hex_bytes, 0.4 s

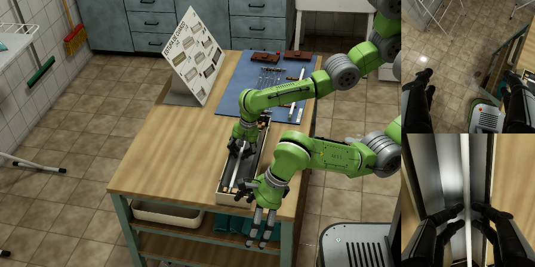R 28 1204 1264, -20 98 5, -94 -21 27, 12, tips 18 -15 146, 18 13 146, -18 14 146, -18 -14 147. L 29 973 769, -44 90 -4, -12 -1 99, 126, tips 18 74 147, 18 -74 147, -18 -74 147, -18 74 147. Base. Camera 1246, -7 65 75, 99 10 0

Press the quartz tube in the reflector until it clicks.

7F97F67EF800800800DFF8007F38018008248008008128008007E8800800800800800800800000800800800800800800800800800800800800800800800
